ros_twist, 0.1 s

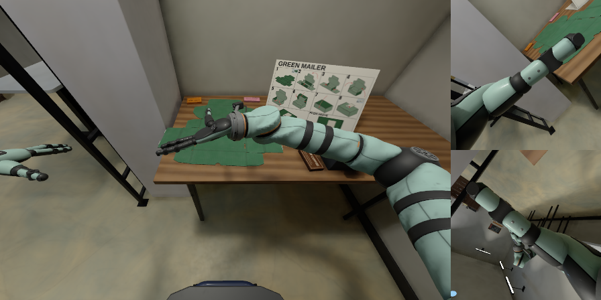R 462 103 1101, 3 76 65, -41 61 -68, 81, tips 103 1 26, 22 120 82, 3 129 86. L 378 401 985, 0 0 -100, -100 0 0, 81, tips 103 -2 27, 22 -120 83, 3 -129 85. Base. Head 0 34. Camera 201 2 1277, 68 0 -74, 0 -100 0

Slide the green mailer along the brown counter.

right_twist: {linear: {x: 0.440, y: -0.278, z: -0.110}, angular: {x: 0.62, y: 2.02, z: -1.21}}
right_gripper: {position: 0.081}
right_thumb: {thumb_x: 0.000, thumb_y: 0.000, thumb_z: 0.000}
right_index: {index_x: 0.000, index_y: 0.000, index_z: 0.000}
right_middle: {middle_x: 0.000, middle_y: 0.000, middle_z: 0.000}
left_twist: {linear: {x: 0.000, y: 0.000, z: 0.000}, angular: {x: 0.00, y: 0.00, z: 0.00}}
left_gripper: {position: 0.081}
left_thumb: {thumb_x: 0.000, thumb_y: 0.000, thumb_z: 0.000}
left_index: {index_x: 0.000, index_y: 0.000, index_z: 0.000}
left_middle: {middle_x: 0.000, middle_y: 0.000, middle_z: 0.000}
cmd_vel: {linear: {x: 0.000, y: 0.000}, angular: {z: 0.00}}
head: {pan: 0.00, tilt: 0.00}
